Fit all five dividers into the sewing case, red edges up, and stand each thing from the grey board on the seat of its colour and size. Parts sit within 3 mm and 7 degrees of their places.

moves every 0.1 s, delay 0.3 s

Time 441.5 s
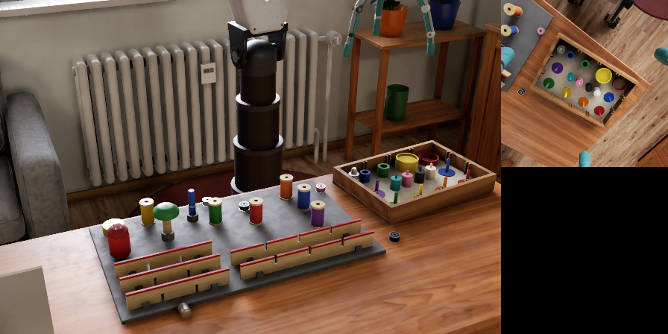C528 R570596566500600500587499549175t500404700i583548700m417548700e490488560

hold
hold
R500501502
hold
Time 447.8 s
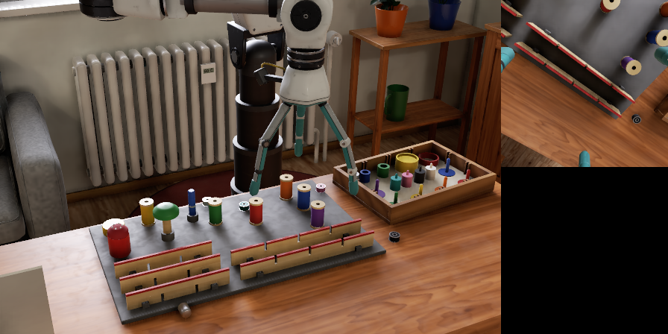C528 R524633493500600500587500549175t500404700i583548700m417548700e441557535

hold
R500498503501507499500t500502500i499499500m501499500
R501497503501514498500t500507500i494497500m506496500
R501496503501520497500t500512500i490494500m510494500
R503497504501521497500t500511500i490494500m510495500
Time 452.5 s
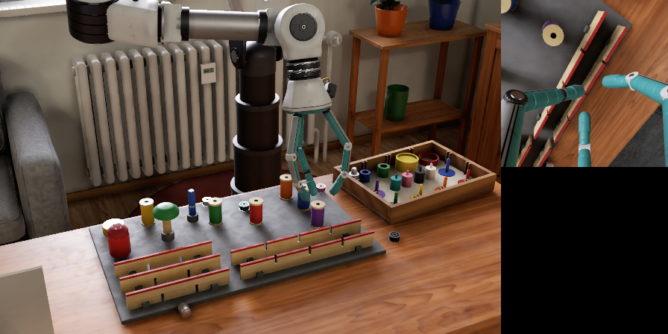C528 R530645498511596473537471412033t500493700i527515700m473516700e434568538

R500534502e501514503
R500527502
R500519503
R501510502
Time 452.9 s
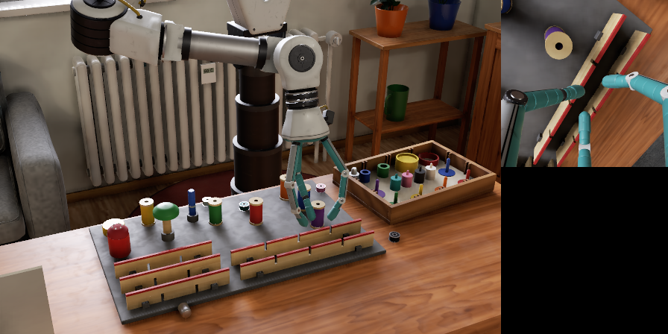C528 R530658499511596473536471412033t500493700i527515700m473516700e435573539

R501504502
hold
hold
hold
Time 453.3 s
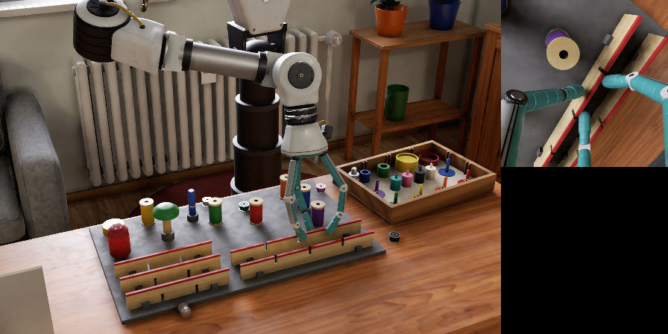C528 R530665499511596473536471412033t500493700i527515700m473516700e435576540

Rt500512495i489493500m511493500
hold
Rt500509496
Rt500512494i490493498m509493498
Rt500516492i488490497m512489497
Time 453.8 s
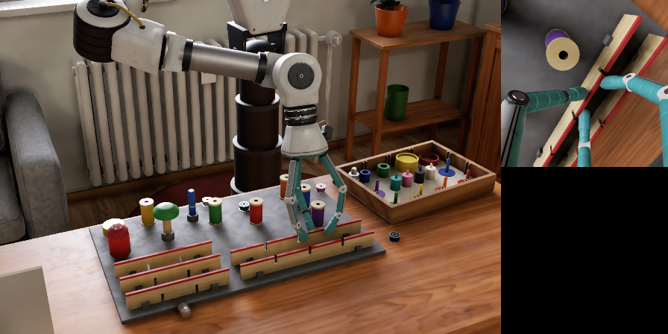C528 R530665499511596473536471412020t500499698i521513700m479513700e435577540

Rt500519491i486486495m513486495
Rt500519491i488483494m512483494
Ri491481494m510481494
Ri493479494m508479494
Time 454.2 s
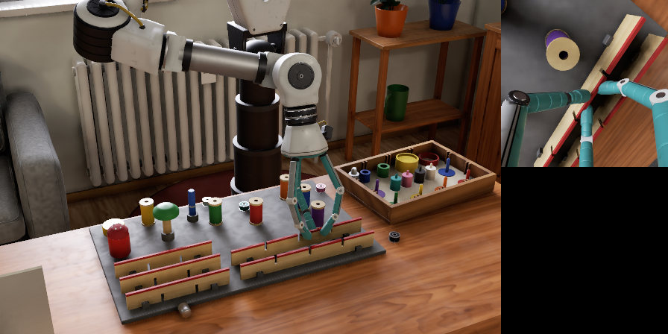C528 R530665499511596473536471412014t500502696i515513701m485513701e435577540

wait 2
R501492502
R501482502
R503471504
R506466507
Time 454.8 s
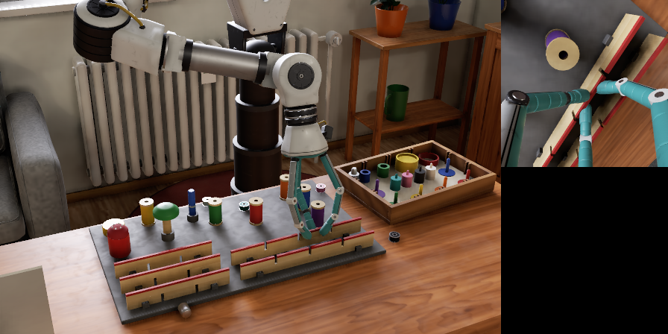C528 R530665499511596473536471412012t500501696i515511700m485511700e435577540

R518468516500499500500
R532472526e520493492
R544481535499498500500e530499491
R549489539499498501500e538502491
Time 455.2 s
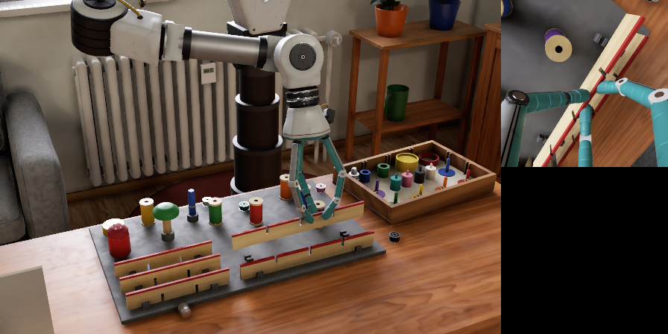C528 R531656499511596473536471412012t500501696i515511700m485511700e435574539

R550495541e541507493
R550497542500498500500e543507495
R550498541500498500500e543508497
R551498541500498500500e544507499
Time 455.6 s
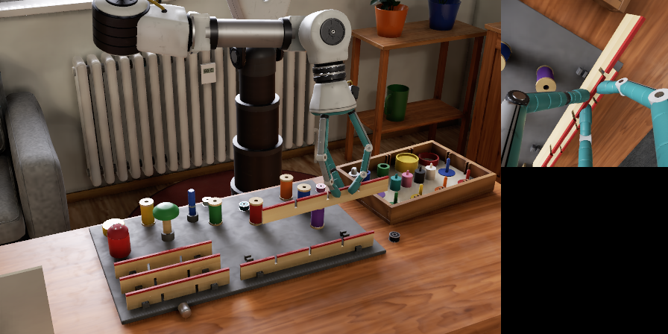C528 R546648511512595472538470413012t500501696i515511700m485511700e445572536

R550498541500498500500e545507501
R550497541e545506503
R550497541499498500500e545507506
R550497541499498499500e546505508
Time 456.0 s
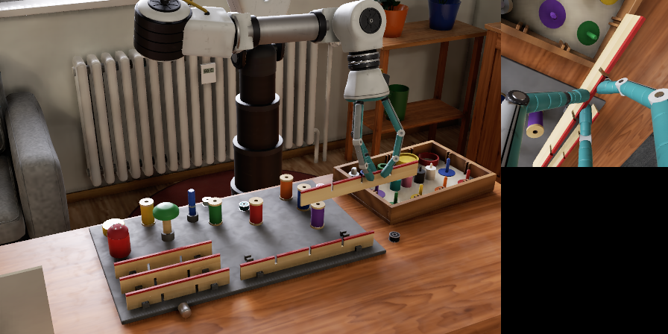C528 R564647525512595472540470414012t500501696i515511700m485511700e464575534

R551498541e546504511
R550499540500498499500e546503513
R547501539500498500500
R542505535500498500500
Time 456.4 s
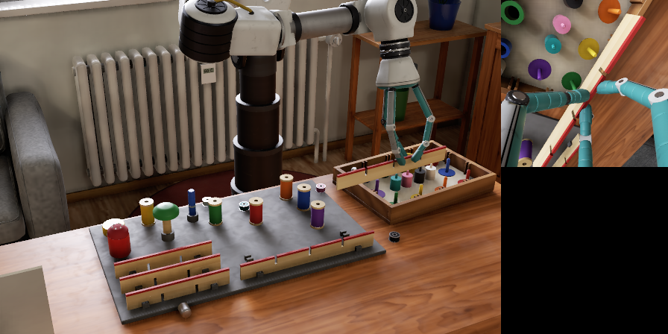C528 R582646538513595472542469415012t500501696i515511700m485511700e484577536

R530511526
R518514515
R507511507
R502506503
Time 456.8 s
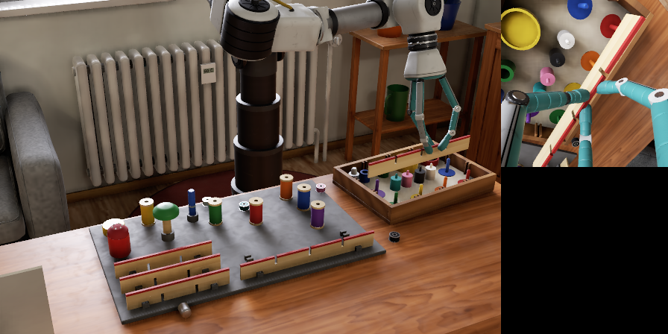C528 R597646550513595472544469416012t500501696i515511700m485511700e502578542

hold
hold
hold
hold
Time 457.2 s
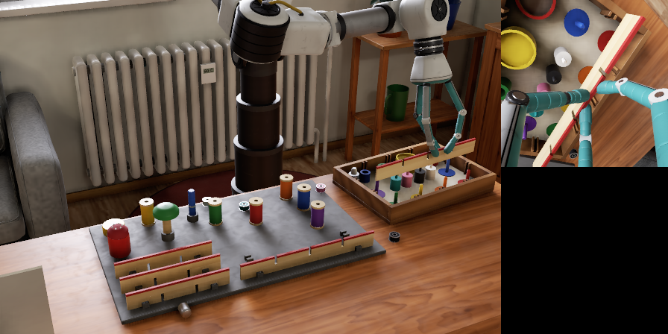C528 R601650553514595472544469416012t500501696i515511700m485511700e507580544

hold
R500505502499499500500
R500510502
R499513502
R499512502
R500509502
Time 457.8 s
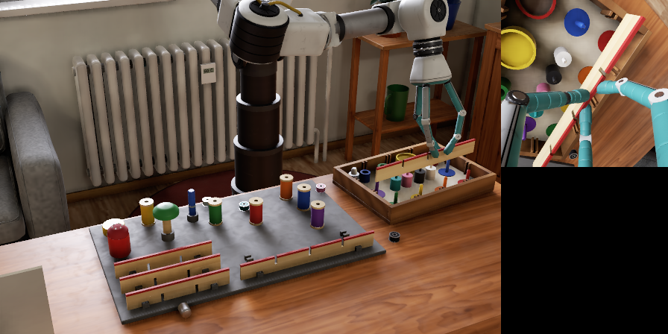C528 R601651553514595472545469416012t500501696i515511700m485511700e506580544

R500507502
R500506502
R500506502
R500505501
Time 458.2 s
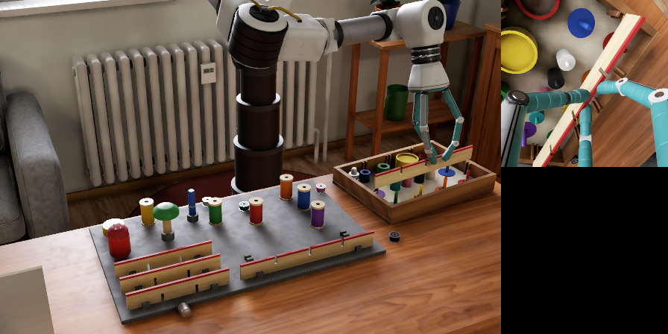C528 R601654553514595472545468416012t500501696i515511700m485511700e506583545

R499504501
R500504501
R500506502
R501507502499500501500e495500498
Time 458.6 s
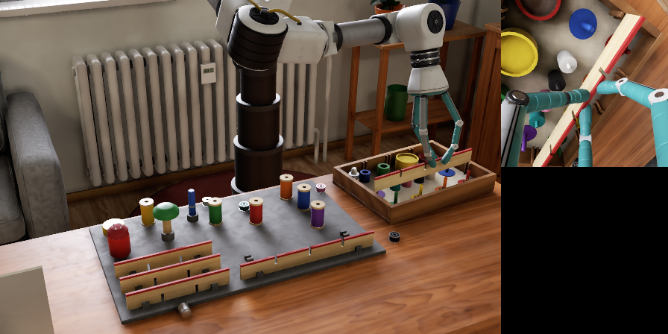C528 R601656553514595472545468416012t500501696i515511700m485511700e506584545

R501508502e496499498
Re496498497
R501503501
hold
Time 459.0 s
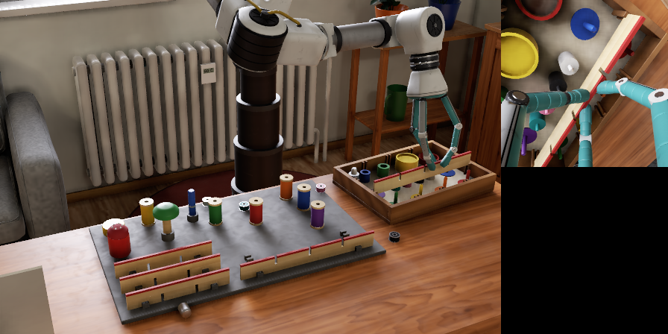C528 R601658553514595472545468416012t500501696i515511700m485511700e506584546

hold
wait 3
R500502501
hold
hold
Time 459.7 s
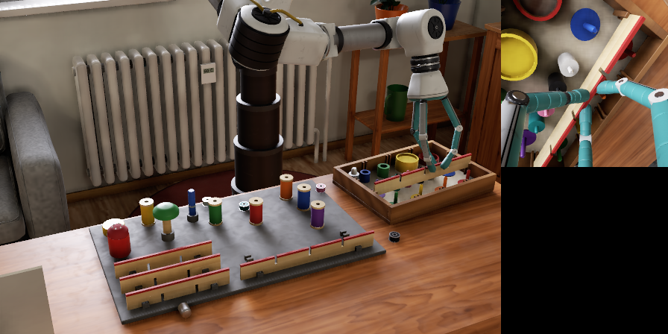C528 R601659553514595471545468417012t500501696i515511700m485511700e506584546

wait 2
R500502502
R500504502
R500506502
R500506501
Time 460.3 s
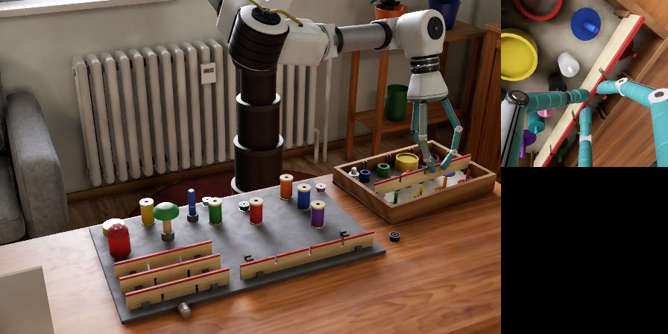C528 R601660553514595471545468417012t500501696i515511700m485511700e506584546

R500505501
hold
hold
hold
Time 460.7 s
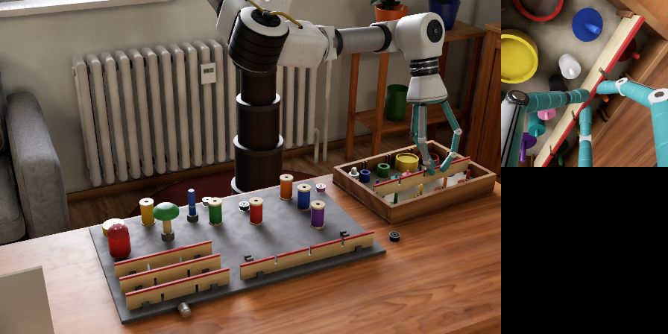C528 R601661553514595471545468417012t500501696i515511700m485511700e506585546

R500501502
R500502502
R501504502
R501506502
R501506501
R500506502
